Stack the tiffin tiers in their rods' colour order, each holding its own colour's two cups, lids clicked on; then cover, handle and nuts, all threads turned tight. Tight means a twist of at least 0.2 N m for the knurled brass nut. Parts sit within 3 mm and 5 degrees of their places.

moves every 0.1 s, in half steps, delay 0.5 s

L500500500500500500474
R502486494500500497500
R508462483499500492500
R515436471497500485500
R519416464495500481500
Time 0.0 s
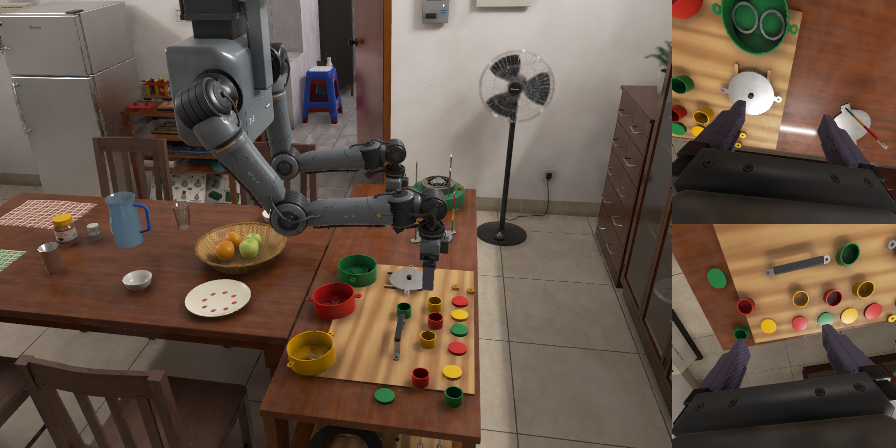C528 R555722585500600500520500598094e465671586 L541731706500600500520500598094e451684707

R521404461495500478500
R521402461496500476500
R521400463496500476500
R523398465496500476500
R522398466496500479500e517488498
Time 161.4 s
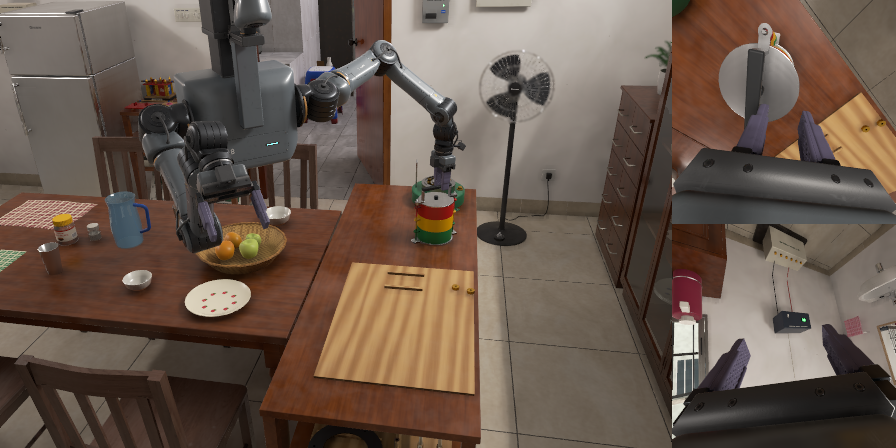C528 R451636496535562430589500546094e408678578 L588732751499600499539500408040e532612760

L499552408
L500550406500502497500
L501550409
L501550409
L501550409
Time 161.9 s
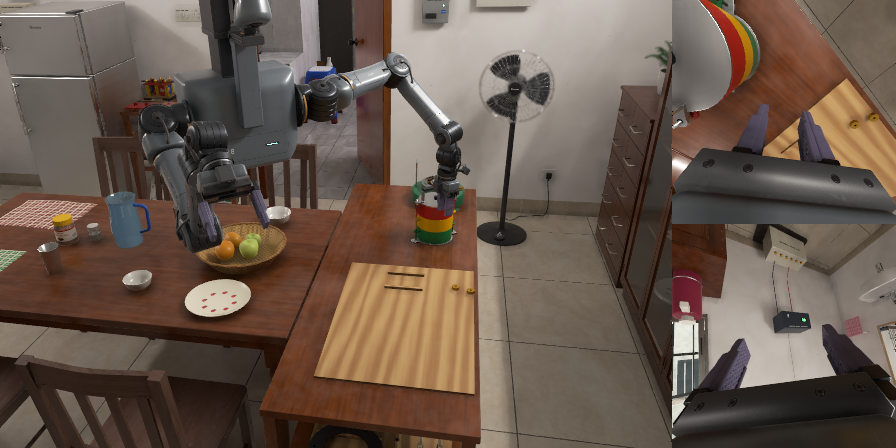C528 R451636496535562430589500546094e408678578 L588746726499600500538500407040e543621753

L499550410500502500500
L501550409
L501550409
L501550409e522538411
L500546416500502500500
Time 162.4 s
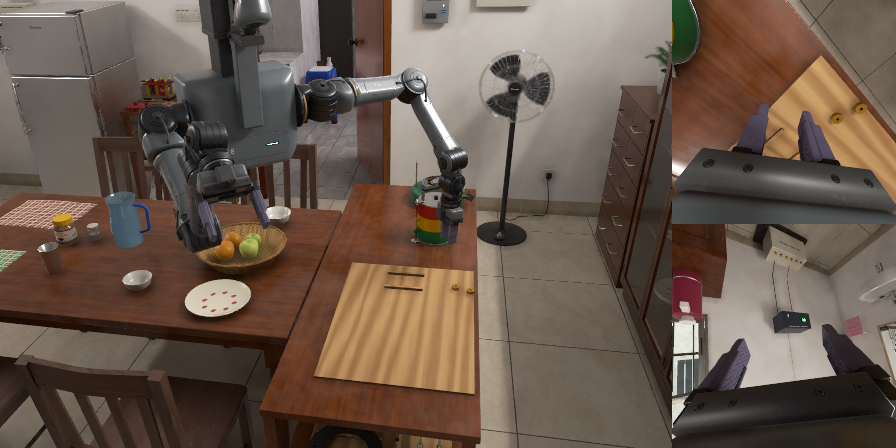C528 R451636496535562430589500546094e408678578 L588760700500600500537500407040e556630736

L502534433
L501524457
L500512480
hold
hold
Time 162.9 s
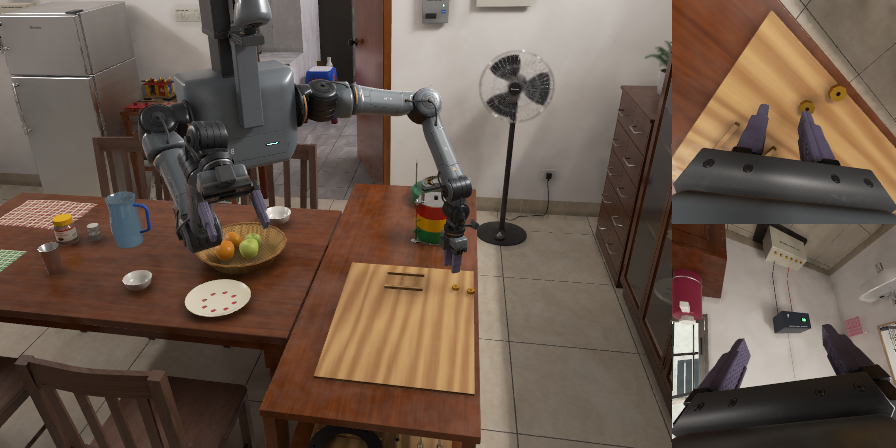C528 R451636496535562430589500546094e408678578 L588774676500600500536500407040e564641713

hold
L500518500
L500534503
L497536500
L500528500500500500460
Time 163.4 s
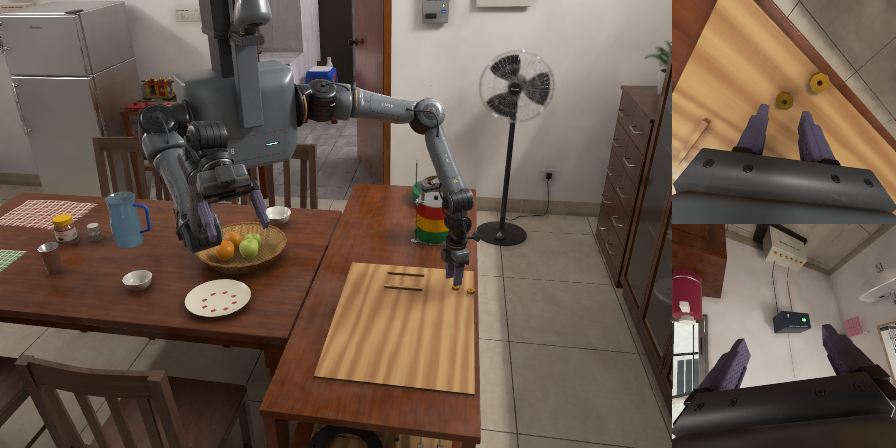C528 R451636496536562430589500546094e408678578 L588778667500600500535500406040e565646703

L501518498
L502510501
L500506500
hold
L500500500
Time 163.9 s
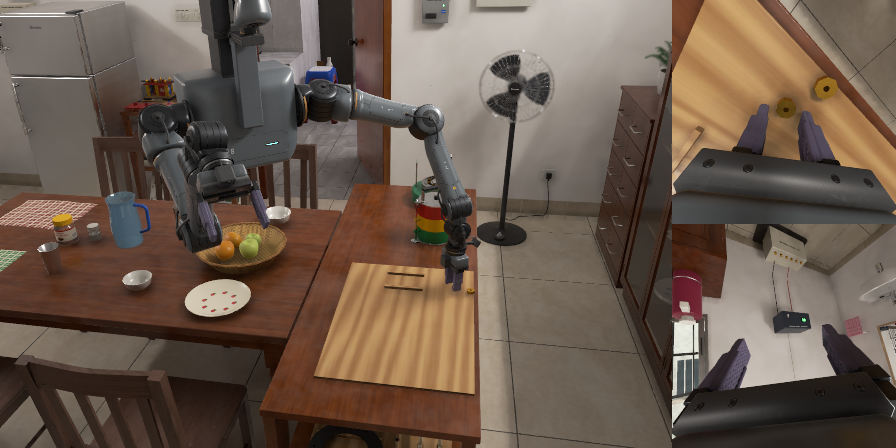C528 R451636496536562430589500546094e408678578 L588785667499600500535500406040e564650700

hold
hold
hold
L500478500
L499456504
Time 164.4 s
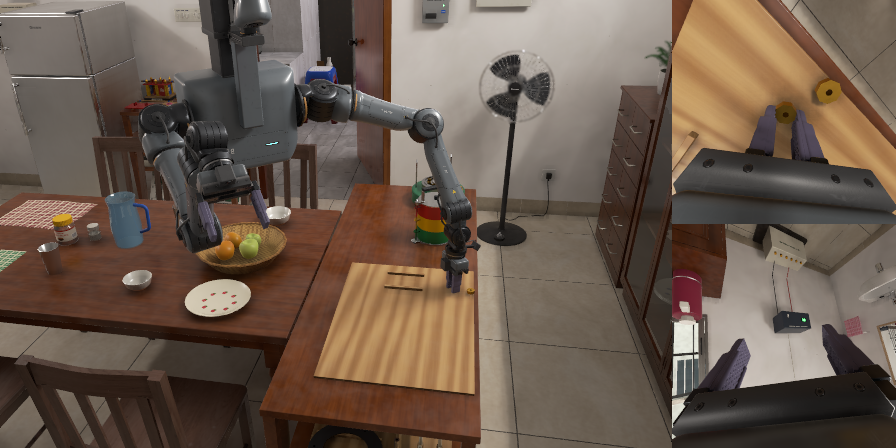C528 R451636496536562430589500546094e408678578 L588787667499600500535500406023e564652698

L495450522500494500500
L488454544500486500500
L481454566500480500500
L478450582500476500500
L478448589500474500500
L478446589500474500500
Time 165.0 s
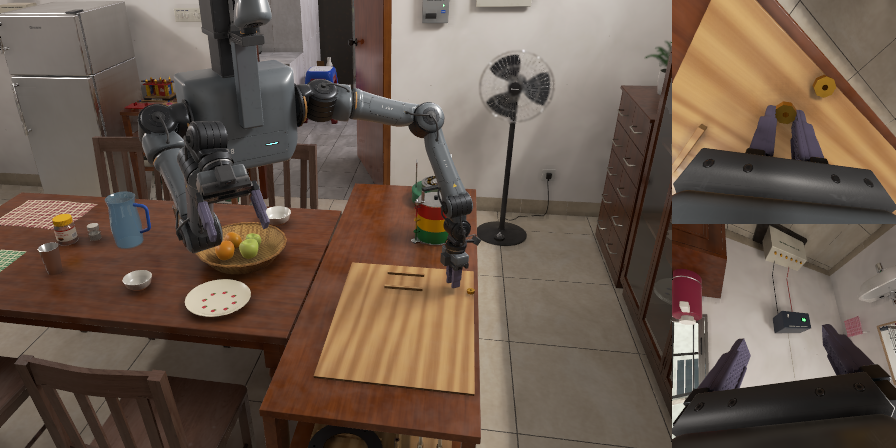C528 R451636496536562430589500546094e408678578 L588781668500600500536500407023e565649701

L476448588500474500500
Re500502500 L476448588502474501500e452462590
L476448588500474503500
L475448587499474502500
L476448588500474500500
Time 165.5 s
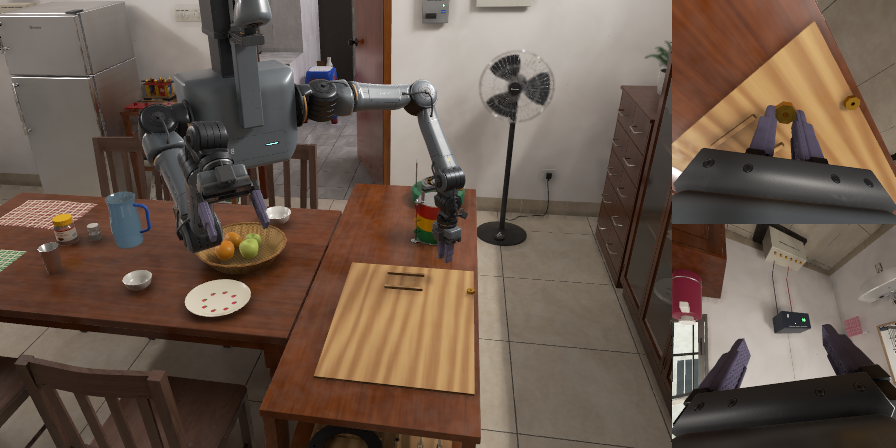C528 R451636496536562430589500546094e408678578 L583767689501600500554499416023e562637723

L476448588500474500500
L477448587500474500500e429462561
L478448589500474500500e425464556
L476448588500474500500
L477448587500474500500
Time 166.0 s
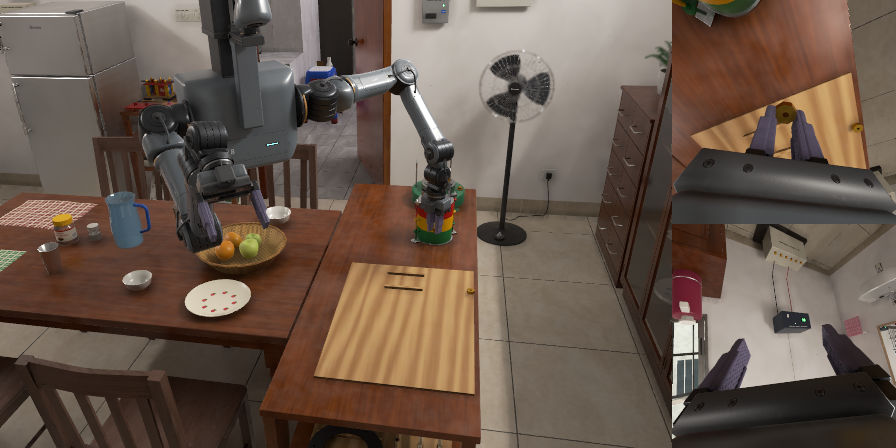C528 R451636496536562430589500546094e408678578 L576752713500600500573500432023e548626747

L479450585500474500500
L481454579500476500500e441472523
L484472562502482501500
L489492540500490500500
L495510519500496500500
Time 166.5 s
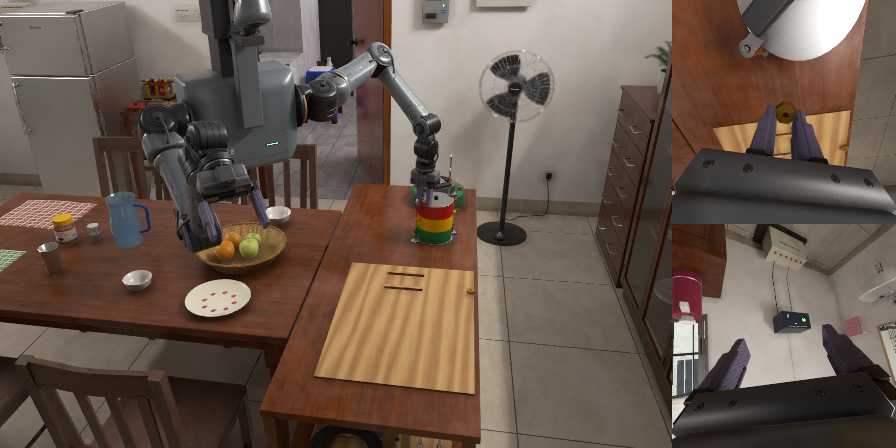C528 R451636496536562430589500546094e408678578 L570738737501600500588499453023e529614763

L498520506
L500516500
hold
hold
hold
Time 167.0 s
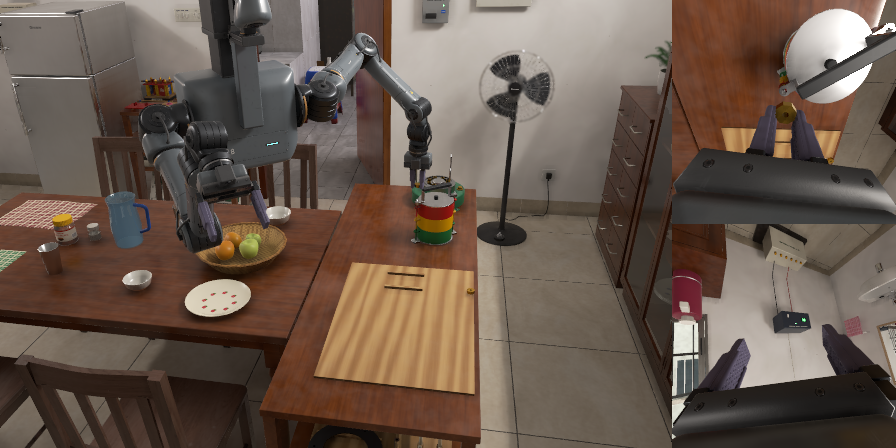C528 R451636496536562430589500546094e408678578 L566730754501600500595499468023e515607769

L501518498
L501536498
L501542498
L500538500
L500530500
L500520500
